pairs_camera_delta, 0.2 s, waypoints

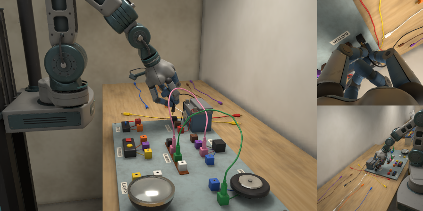R 54 -22 985, 45 74 49, 76 -61 21, 0, tips 0 -20 158, 9 0 157, 0 -23 109, -10 0 157. Base. Camera 1247, 1 -95 -32

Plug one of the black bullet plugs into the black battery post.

position x=+0 y=+0 z=+0 thumb thumb_x=+0 thumb_y=+1 thumb_z=+0 index index_x=-1 index_y=+0 index_z=-1 middle middle_x=+0 middle_y=+0 middle_z=+1 ring ring_x=+3 ring_y=+0 ring_z=-2 | base forward=+0 left=+0 turn_left=+0.0
